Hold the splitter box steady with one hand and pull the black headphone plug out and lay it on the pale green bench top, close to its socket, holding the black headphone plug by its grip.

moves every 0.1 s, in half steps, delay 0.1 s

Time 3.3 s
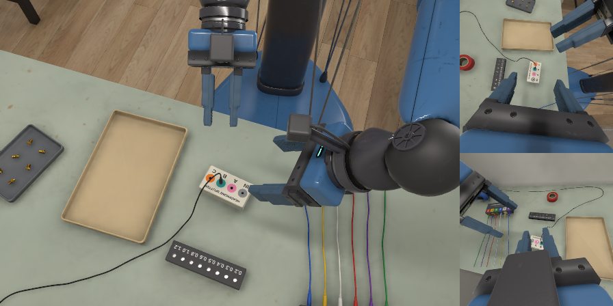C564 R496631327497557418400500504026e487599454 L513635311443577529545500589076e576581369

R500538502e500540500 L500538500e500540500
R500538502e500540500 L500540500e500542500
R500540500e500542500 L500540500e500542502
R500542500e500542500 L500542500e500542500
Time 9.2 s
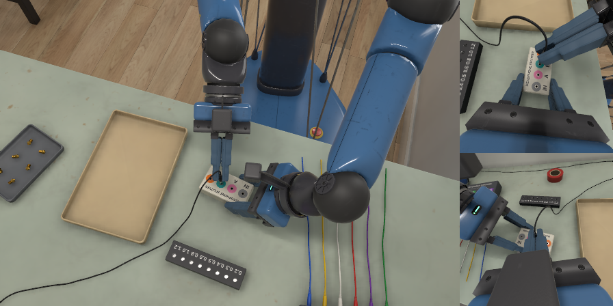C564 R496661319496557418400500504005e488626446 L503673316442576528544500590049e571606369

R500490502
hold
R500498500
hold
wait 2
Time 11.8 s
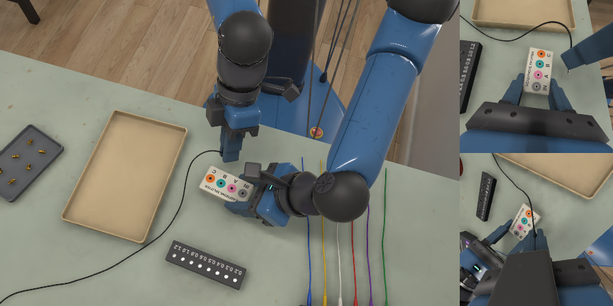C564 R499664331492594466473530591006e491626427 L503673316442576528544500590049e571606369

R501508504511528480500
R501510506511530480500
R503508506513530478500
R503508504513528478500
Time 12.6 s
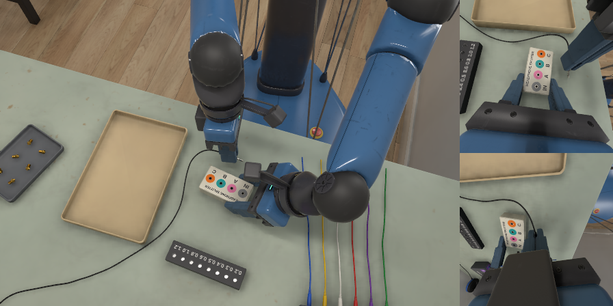C564 R500668333512598484523513596006e490626421 L503673316442576528544500590049e571606369

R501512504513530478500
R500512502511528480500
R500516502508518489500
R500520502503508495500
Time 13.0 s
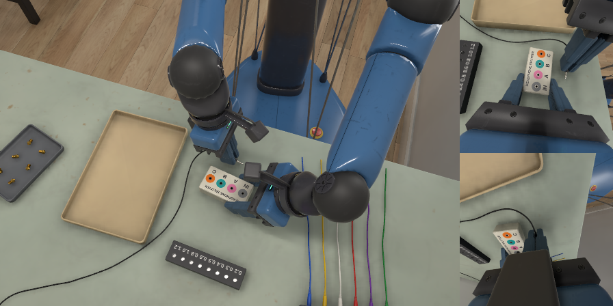C564 R500671333523597489542500591006e489625419 L503673316442576528544500590049e571606369

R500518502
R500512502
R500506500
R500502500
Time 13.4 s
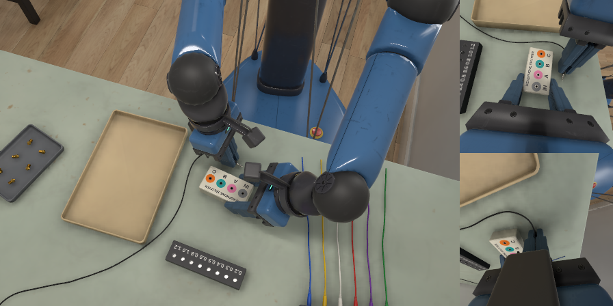C564 R500674334523597489543500590006e489625420 L503673316442576528544500590049e571606369

hold
hold
R500500500500500500515 L500500500500500500527
hold
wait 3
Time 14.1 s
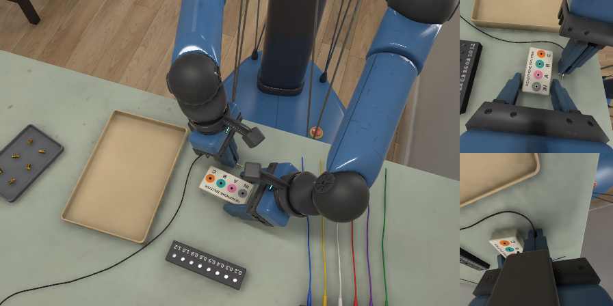C564 R500674334523597489543500590015e489625420 L503673316442576528544500590075e571606369

L500498500
R500492500 L504492499
R500480500498500502500 L514482496
R498464500497500507500 L523466489
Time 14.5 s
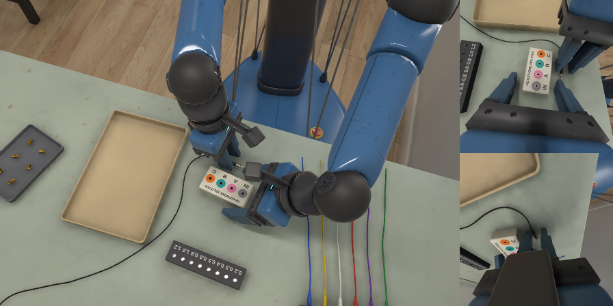C564 R500672333522597488543501590021e489625420 L505671316442576528544500590076e572606369

R498448502494502515500 L530450486
R497440505493502519500 L532442485
R495442505491502520500 L529442488
R492450503492502517500 L521448489
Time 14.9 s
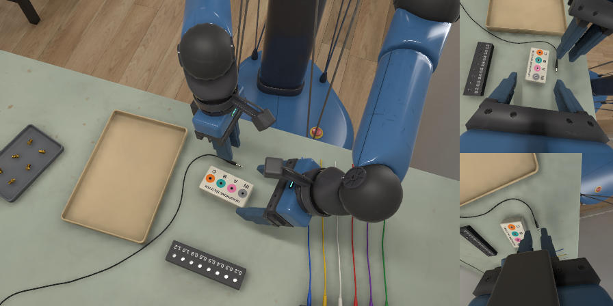C564 R499660334510598483544512589021e490626421 L511659312442576528544500590076e575608370

R492460503494502515500 L515458492
R494474503497502510500 L507472495
L504488497
hold
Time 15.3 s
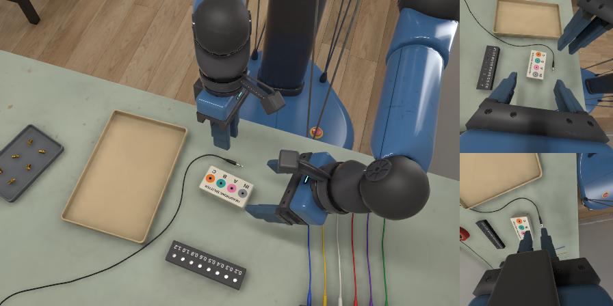C564 R498654335502598480544517588021e490626421 L513653311442576528544500590076e576608369

hold
hold
hold
hold
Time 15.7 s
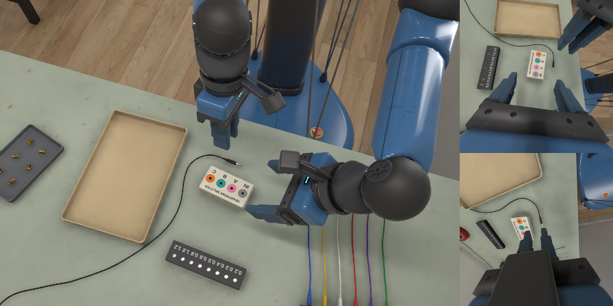C564 R498655335502598480544517588021e490626421 L513653311442576528544500590076e576608369

hold
hold
hold
hold
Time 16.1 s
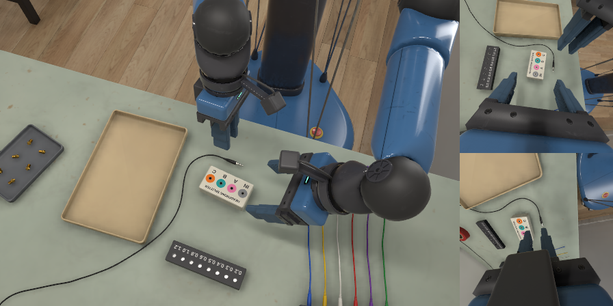C564 R498655335502598480544517588021e490626421 L513653311442576528544500590076e576608369

hold
hold
hold
hold
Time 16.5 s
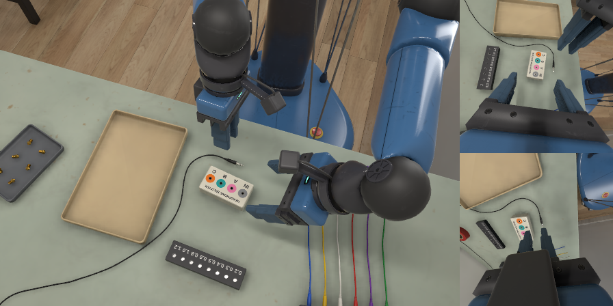C564 R498655335502598480544517588021e490626421 L513653311442576528544500590076e576608369

hold
hold
hold
hold
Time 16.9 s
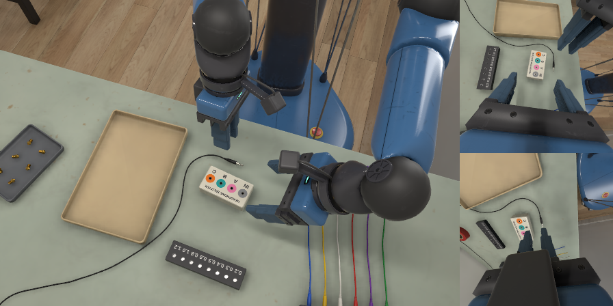C564 R498655335502598480544517588021e490626421 L513653311442576528544500590076e576608369

hold
hold
hold
hold
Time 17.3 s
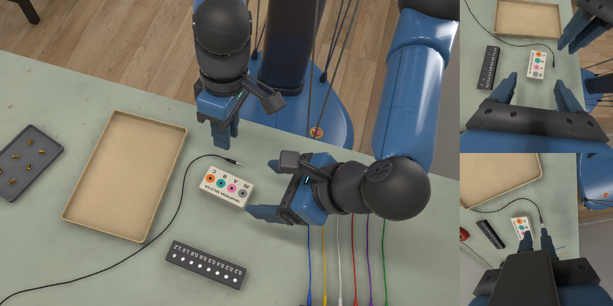C564 R498655335502598480544517588021e490626421 L513653311442576528544500590076e576608369

hold
hold
hold
hold
